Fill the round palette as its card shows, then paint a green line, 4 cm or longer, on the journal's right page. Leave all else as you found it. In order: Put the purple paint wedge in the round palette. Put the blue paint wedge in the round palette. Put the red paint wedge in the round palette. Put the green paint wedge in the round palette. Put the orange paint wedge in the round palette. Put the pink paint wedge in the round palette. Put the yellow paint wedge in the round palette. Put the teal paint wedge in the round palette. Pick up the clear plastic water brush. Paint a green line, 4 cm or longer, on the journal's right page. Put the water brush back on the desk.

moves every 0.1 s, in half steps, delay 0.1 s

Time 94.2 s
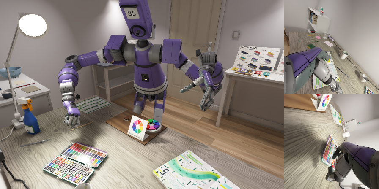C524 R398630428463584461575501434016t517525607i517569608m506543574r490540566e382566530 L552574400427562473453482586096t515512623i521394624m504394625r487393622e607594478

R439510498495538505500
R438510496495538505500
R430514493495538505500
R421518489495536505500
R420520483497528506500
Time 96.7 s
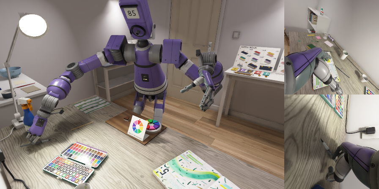C524 R351647426436576504521523405015t517525607i517567607m506543574r490540566e387575514 L552574400427562473453482586096t515512623i521394624m504394625r487393622e607593478

R500512502502500500500
R500512502
hold
Ri499503502
hold
Ri499504503
R500508502
R500496502i499505503
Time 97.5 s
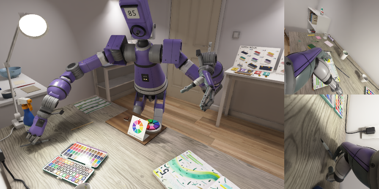C524 R351646426436576504521522405015t517525607i517567607m506543574r490540566e387575514 L552574400427562473453482586096t515512623i521394624m504394625r487393622e607594478

R500482500500498500500
R502484488489490496500
R506498477479482492500i500499499
R509510473476478489500i501498499
R507514475476480489500i501497499
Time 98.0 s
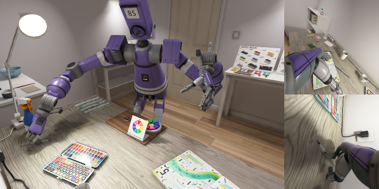C524 R352646421442580484535507407017t517525607i517570608m506543574r490540566e387575516 L552574400427562473453482586096t515512623i521394624m504394625r487393622e607594478

R503520484483488493500
R502526492491494496500
R501522496
R500514500
hold
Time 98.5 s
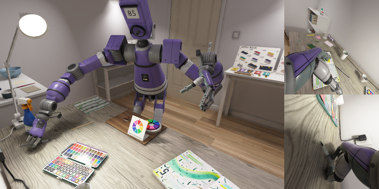C524 R353650418444580476539500408016t517525607i517568608m506543574r490540566e388577514 L552574400427562473453482586096t515512623i521394624m504394625r487393622e607593478

hold
Rt500501500
hold
Rt500502500i500497500
Rt500504500i500495500
R500504500t500504500
Rt501504500i501495500
R500506502i501495500
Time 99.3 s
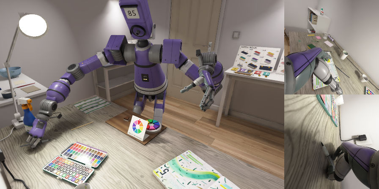C524 R353650418445580476539499408009t517530607i518563608m506543574r490540566e388577514 L552574400427562473453482586096t515512623i521394624m504394625r487393622e607594478

Ri501495500
R502504502t500502500i500495500
Rt500503500i500495500
Rt500504500i500495500
Rt500500499i500499500
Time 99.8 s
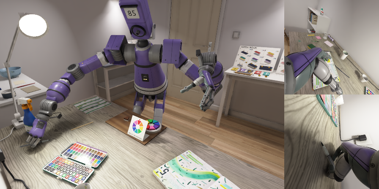C524 R353650418445580476539499408004t517532607i518559608m506543574r490540566e388577514 L552574400427562473453482586096t515512623i521394624m504394625r487393622e607594478

Rt501501498i501498498m500500499r500500499
Rt501503498i501497498m500500497r500500497
hold
R500504502i500496499m500500497r500500497
Rm500500497r500500497
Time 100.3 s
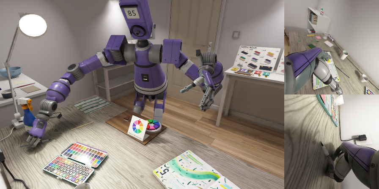C524 R353650418444580476539499408003t518533606i519559608m506544571r490540563e388577514 L552574400427562473453482586096t515512623i521394624m504394625r487393622e607594478

Rm500500497
Rm500500497r500500497
hold
Rm500500497r500501498
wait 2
R500490500m500501499r500501499
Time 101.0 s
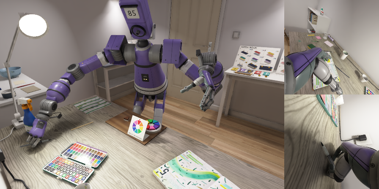C524 R353650418444580476539500408003t518533606i518559608m507544565r490541559e388577514 L552574400427562473453482586096t515512623i521394624m504394625r487393622e607594478

R504478503
R520470510r500501499
R541472520m500500501r500500501
R556476525m500500502
R563482531i500498500r500499502
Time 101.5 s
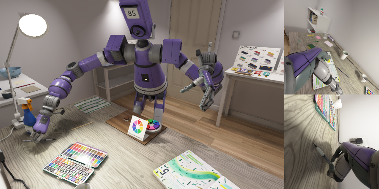C524 R363643423444580476539500408000t518535605i519555607m507544566r490542559e385575523 L552574400427562473453482586096t515512623i521394624m504394625r487393622e607594478

R563484534t500501500i500499500m500500502
R554482535t499501501i500500501m500499508r500499507
R530490522t499504501i500496501
hold
R500502500t500504500r500500502
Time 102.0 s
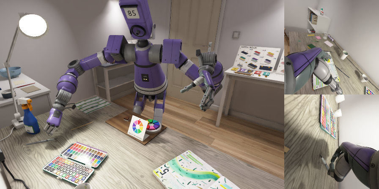C524 R372640429444580476539500408000t517538606i519552608m507543574r490541565e384575531 L552574400427562473453482586096t515512623i521394624m504394625r487393622e607594478

Rt500504500
Rt501500500i500503499
R496502497503502496500t500494500i499509499
R489506492504502489500t500488501i498513499
R486510489505504485500t499488501i498514500
R484510489505504483500t500490501
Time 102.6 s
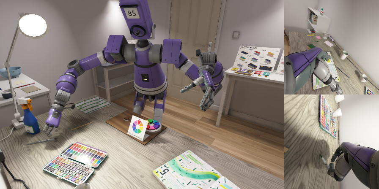C524 R370642428450584480537500407009t517530607i518564607m507543574r490540566e384574528 L552574400427562473453482586096t515512623i521394624m504394625r487393622e607594478

R484510489508504481500t500495500
R484508489508506481500t500498499i500501500
R484510487508506481500
R484510489508504481500
R484510489505504483500
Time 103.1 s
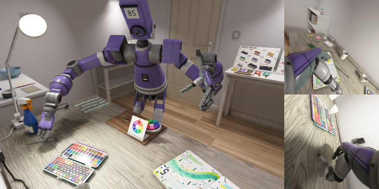C524 R366645425465593488533500406015t517525606i517569608m507543574r490540566e385574521 L552574400427562473453482586096t515512623i521394624m504394625r487393622e607593478

R486508489505504485500
R491512492504502491500
R496516497501502496500
R500520500
R502518500500500500500
